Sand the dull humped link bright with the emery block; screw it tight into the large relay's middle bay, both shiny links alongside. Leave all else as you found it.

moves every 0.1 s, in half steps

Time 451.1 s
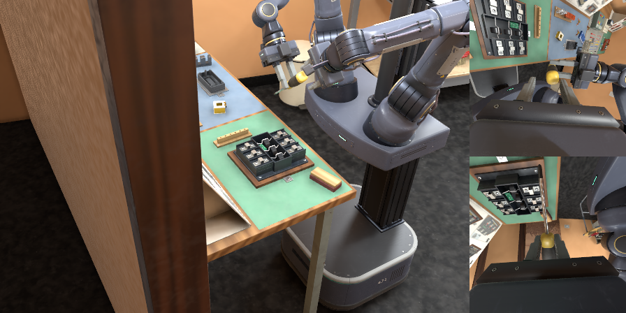C539 R541706589534571438587500548026e566628677 L551688571467574558464433565050e644631556

L552502424474500484500
R497500503500498500500 L553520427469500482512
R493504509503494501500 L550524431467500481500
R485508517505488502500 L547524434465502482507
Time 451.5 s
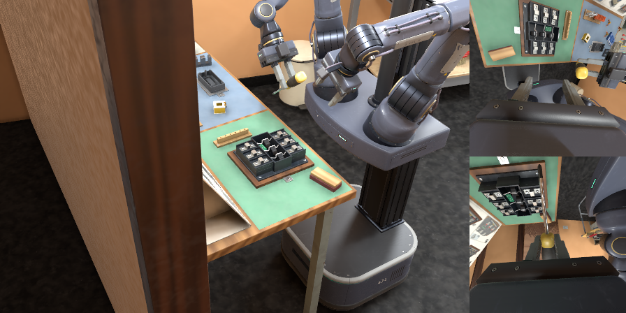C539 R539707590536572440586500551026e566628676 L562692556478589540456455578068e647631560

R477514524509480505500 L545524435465502482500
R471518529510474509500 L545522435467500481507
R467520530510472509500 L549522433467500481500
R467520530513470510500 L551522433467500483504
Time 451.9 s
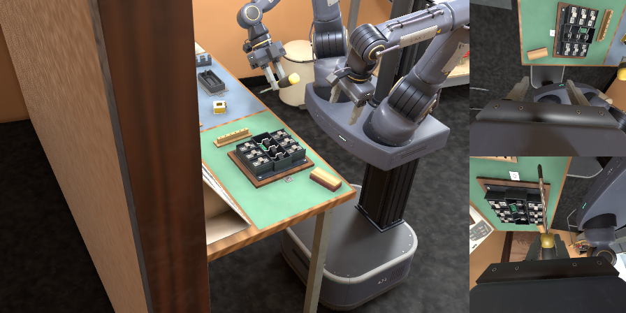C539 R532711596542578454574500567026e562628668 L572697541491598516452482586080e648630561

R471518531513470512500 L549520433470500484500
R471516529511468513500 L542516443475500486500
R471516529509468512500 L531512460484500491500
R472516528510468513500 L518506476491500495500
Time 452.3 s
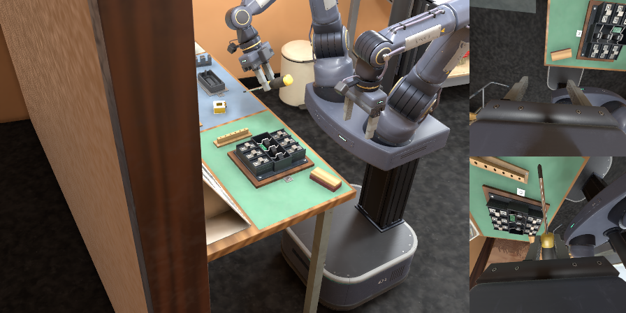C539 R525715602543585471556500583026e558630660 L580701529499600501451499587080e649630563

R472514528508468514500
R472514526508470514500
R471516524508470514500
R471516524506468515500
